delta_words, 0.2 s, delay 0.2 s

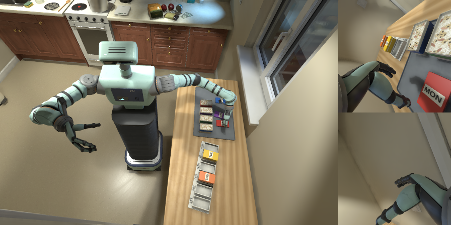R -254 583 281, 97 24 6, 10 -16 -98, 81, tips 13 -10 103, 18 89 104, 3 90 105. L 463 1174 692, 28 96 -10, 36 0 93, 66, tips 13 0 105, 18 -79 105, 3 -78 105. Base. Camera 1279, 2 83 55, 100 -2 0

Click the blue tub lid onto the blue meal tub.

R left 3 up 1 away 2 tipaway 0 L left 2 up 2 away 1 tipaway 0t500501500i500500500m500500500 B420526611
